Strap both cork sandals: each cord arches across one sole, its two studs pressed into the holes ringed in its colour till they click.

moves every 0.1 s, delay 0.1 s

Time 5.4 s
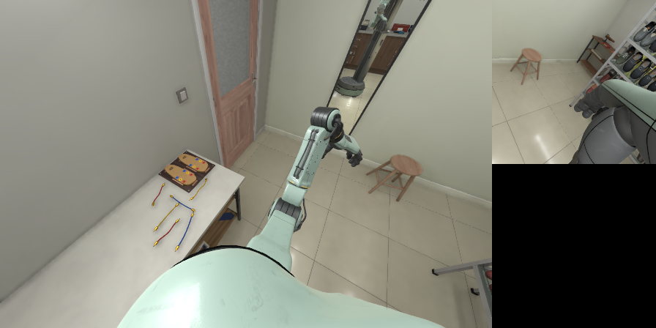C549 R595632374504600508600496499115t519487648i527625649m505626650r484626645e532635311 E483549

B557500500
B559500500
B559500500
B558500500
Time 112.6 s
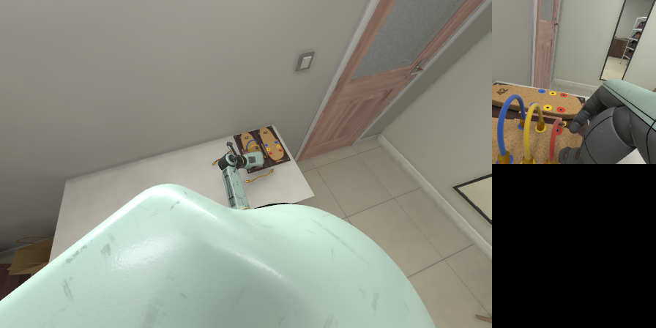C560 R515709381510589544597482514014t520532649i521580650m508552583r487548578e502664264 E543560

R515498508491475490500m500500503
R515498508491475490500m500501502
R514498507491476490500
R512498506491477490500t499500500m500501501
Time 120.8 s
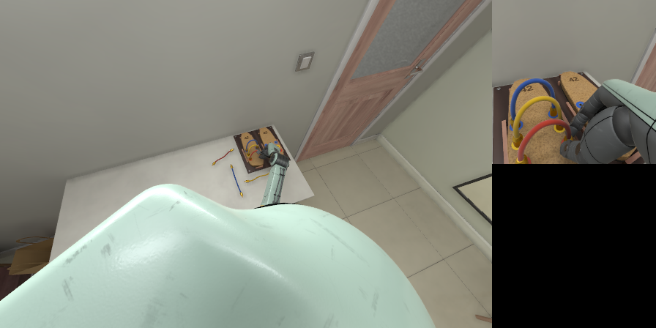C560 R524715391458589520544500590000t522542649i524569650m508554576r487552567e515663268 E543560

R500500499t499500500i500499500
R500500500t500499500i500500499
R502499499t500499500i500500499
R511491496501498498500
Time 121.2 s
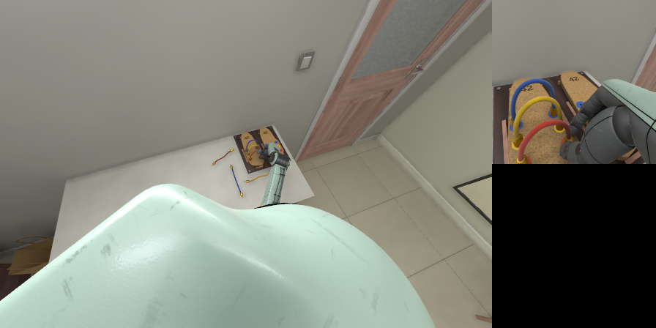C560 R524715390458589519544501590003t522540649i524571650m508554576r487552567e514663267 E543560

R518484492503495496500t500499500i500501500
R508486482507490492500t500496500i499504500m500499503r500499502
R492493472510486488500t499494500i498507500m500499507r500498506
R475499468510485487500t498496500i497505500m500498509r500499506
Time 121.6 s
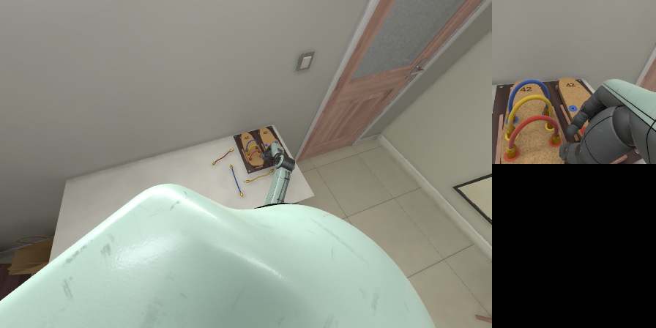C560 R528710384465591522533490594006t522538649i523573650m508553578r487551569e514664263 E543560

R465501470511484487500m500499508r500499507
R464502476511482487500m500500503r500499506
R468502483511482487500m500500503r500498505
R472502487512481487500m500500503r500499503
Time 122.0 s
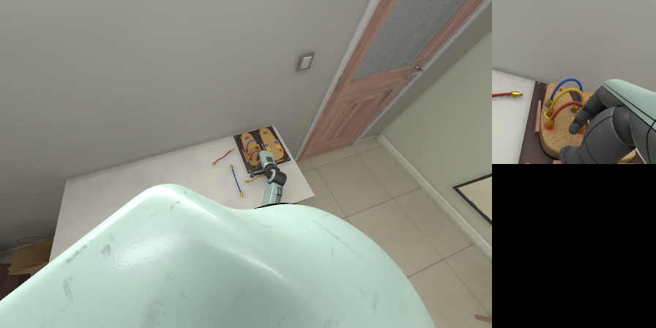C560 R516710373478593530504470595011t520535649i521577650m508552586r487549577e508666246 E543560

R475502489512481487500
R478502491512481486500m499501502
R480502492512481486500
R481502493511481487500
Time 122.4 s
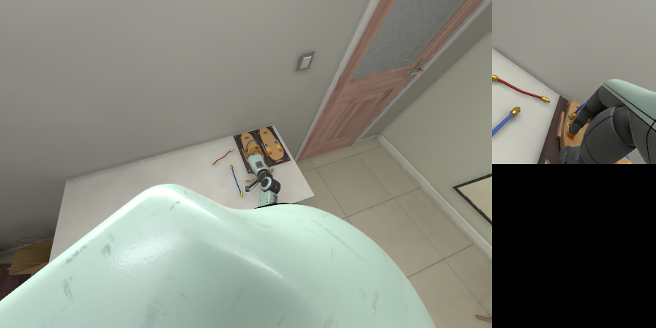C560 R505710369488590542470456585011t520535649i521577650m508552589r487548579e506666238 E543560

R483502494511481487500
R484501495512480486500
R484501495512480486500
R484502496511480487500
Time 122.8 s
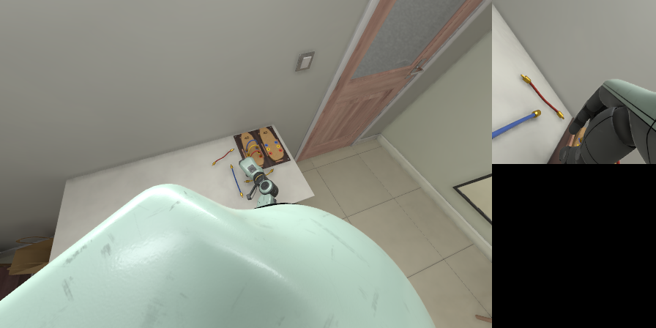C560 R498711367493583555438453563011t520535649i521577650m508552590r487548579e506666236 E543560

R484502497510481486500
R485502499511481486500
R486502500511480486500
R486502501510480486500
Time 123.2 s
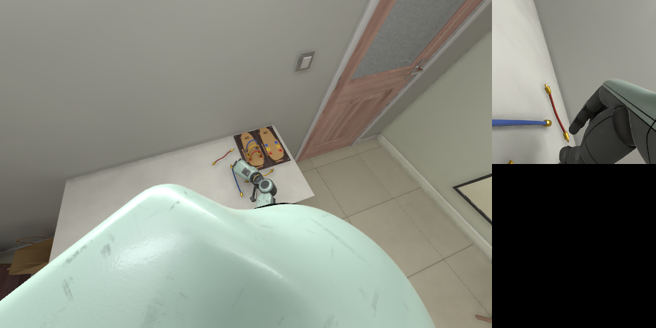C560 R491711366492575566414461533011t520535649i521577650m508552590r487548579e506666238 E543560

R486502502510480486500
R487502502510480487500
R487501503510481487500
R488501504510481487500
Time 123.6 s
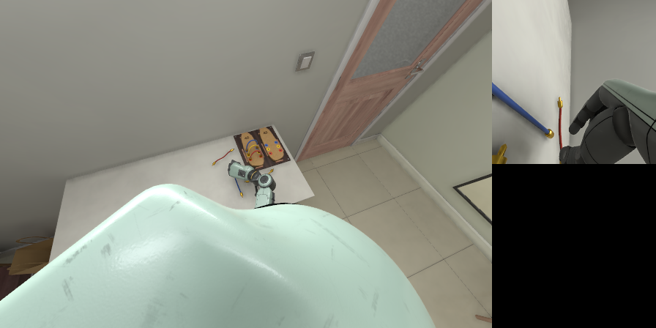C560 R484712367486565574402479500011t520535649i521577650m508552590r487548579e508666244 E543560

R488502503509482487500
R491501503508485489500
R494501502505489492500
R497500502502494496500
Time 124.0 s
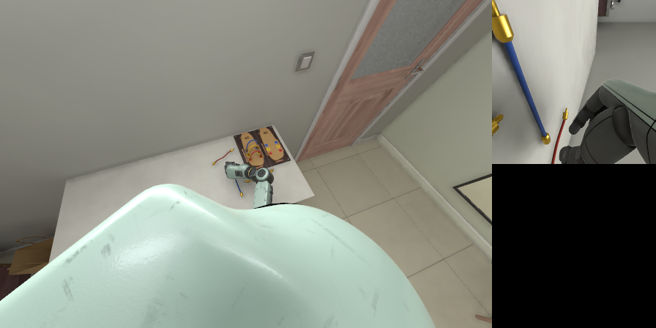C560 R479712369478558578403499474011t520535649i521577650m508552590r487548579e509666250 E543560

hold
R500499500
hold
R500502500
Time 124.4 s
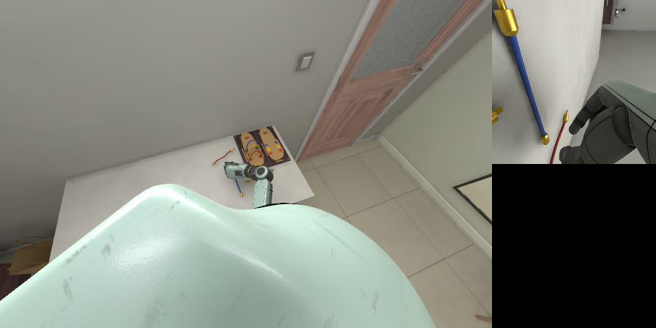C560 R479712369477558578404501471011t520535649i521577650m508552590r487548579e509666252 E543560

R499512502501499500500
R498521504501498500500
R498522504500498500500
R498519504
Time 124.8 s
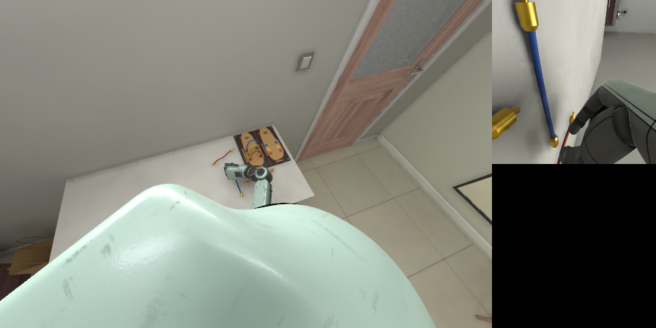C560 R478718370475557578405501469011t520535649i521577650m508552590r487548579e509666254 E543560

R498514504
R499508504
R500504502
hold
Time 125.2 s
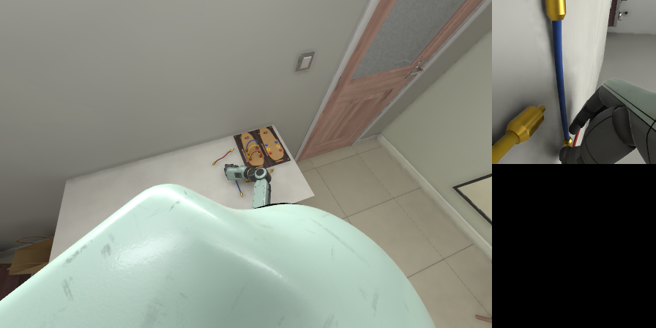C560 R477723372475557578405501468011t520535649i521577650m508552590r487548579e509665257 E543560

hold
Rt500503500i500499500
Rt499506500i500495500
hold
Rt500506500i501495500
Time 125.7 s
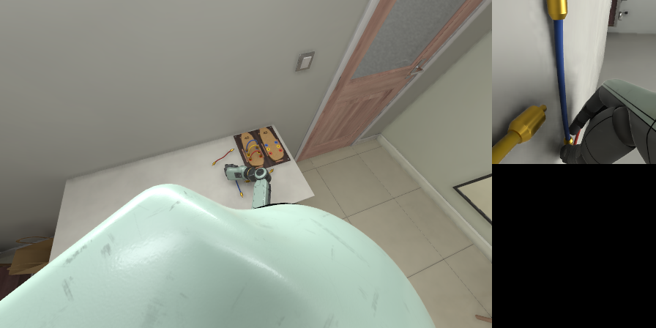C560 R478723372475557578405501468006t519539649i521575650m508552590r487548579e509665258 E543560

Rt500505500i500495500
Rt500505500i500495500
Rt501504498i501496498m500500499
Rt502510496i502491496m500500496r500500497
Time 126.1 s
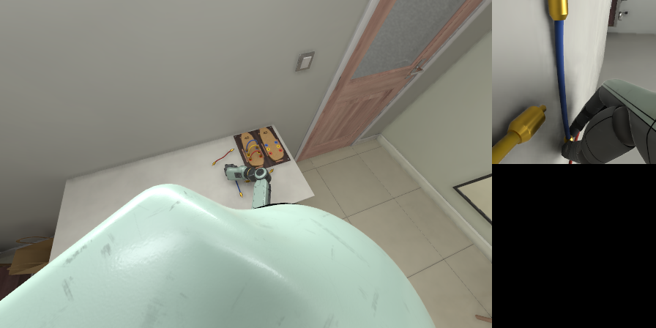C560 R478723372475557578405501468001t519542650i521572651m507552590r487548579e509665258 E543560

R500500500t501509497i501492497r500500496
R500497500i501492498m501500496
R500493500m501500496r500500497
R500489500m500500496r500500497
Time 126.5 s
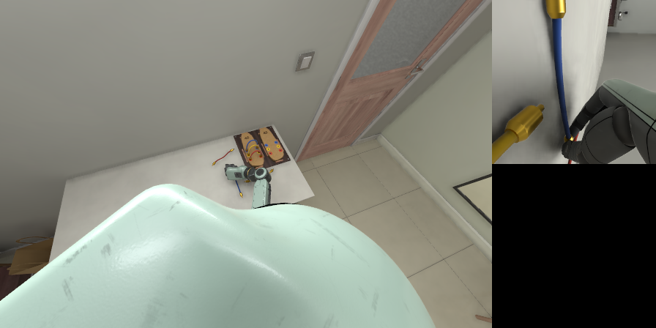C560 R478723372475557578405501468000t519543649i521571650m508553585r487548576e509665257 E543560

R500487500m500500496r500500497
R500492500m500500496r500501497
Rm500500496r500501497
hold
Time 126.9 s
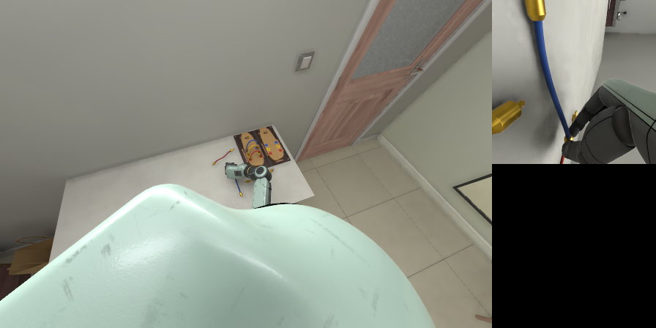C560 R478719372475558578405501468000t519543649i521571650m508553580r487549572e509665257 E543560

Rm500501497r500501497
hold
R500497499
R501486496495500499500m500500499r500502499
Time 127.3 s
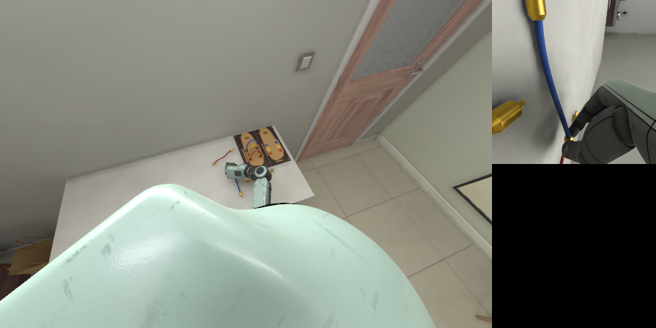C560 R477718372475557578405501468001t519543649i521571650m508554577r487550568e509665256 E543560

R502473493489501497500
R502464493484503495500t501509497i501491497
R503460494481505494500t501511497i502489497
R504458497479507494500t501513496i502487496
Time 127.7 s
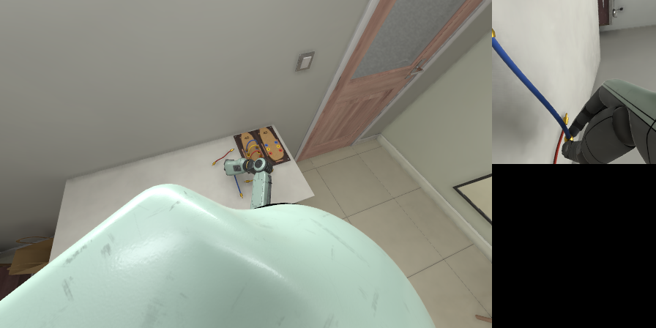C560 R479707369481572567404501471000t519543649i521571650m508554576r487552568e509665257 E543560

R505457500478509494500t502514495i503485495
R506458503476511495500t502517494i503483494
R508460505475514496500t502518493i503482493
R510465509477517498500t502518494
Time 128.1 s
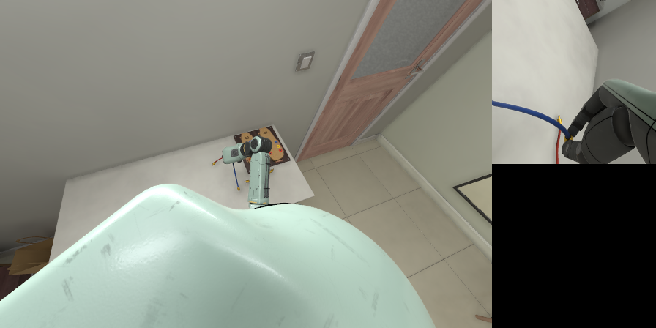C560 R482689368495591540401501486000t519544648i522571650m508554576r487552568e509663270 E543560

R512473513480520499500
R513479516483523500500t502515495i502485495
R514483518485526499500t502509497i501491497
R515485519488527498500t502507498i501493498
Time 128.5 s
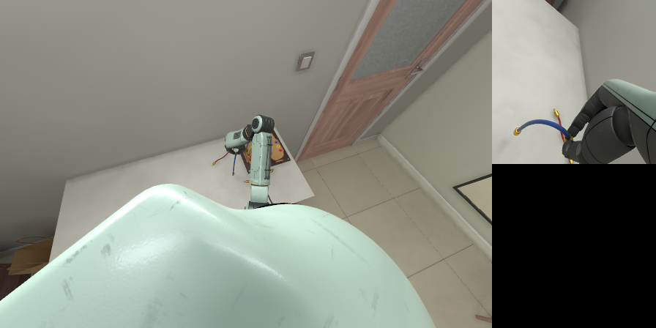C560 R488678372505599512402503518000t519543648i522571650m508554576r487552568e510657286 E543560

R514486520490527498500t502509497i501492497
R514488520491527498500t502511497i502490497
R515489520492528497500t502513496i502487496
R516489519493528496500t502514495i502486495
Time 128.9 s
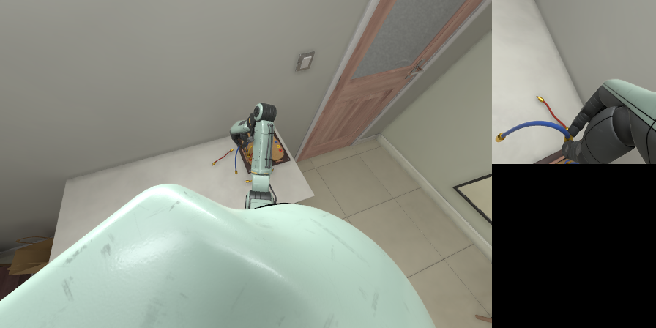C560 R494673380509599492418511556000t520543648i522571650m508554576r487552568e512653295 E543560

R515490519493528496500t502516495i502484494
R515491519493528496500t502518494i503482493
R516491520492528497500
R517492519492528498500
